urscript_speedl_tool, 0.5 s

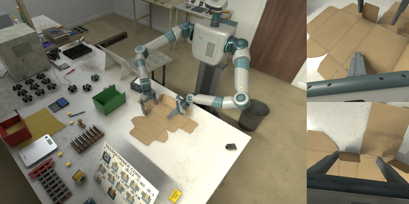R -37 1193 1121, 10 99 -5, 63 -3 78, 128. L 115 1215 1044, -64 77 -6, -8 1 100, 0. Base. Camera 2015, 0 71 71, 100 1 0

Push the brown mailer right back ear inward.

speedl(in_tool([-0.004, 0.048, -0.063, -0.18, -0.14, -0.01]), a=5) # right
rq_move(0) # right
speedl(in_tool([0.000, -0.001, 0.000, 0.00, 0.00, 0.00]), a=5) # left
rq_move(255) # left
set_base([0.000, 0.000, 0.000])
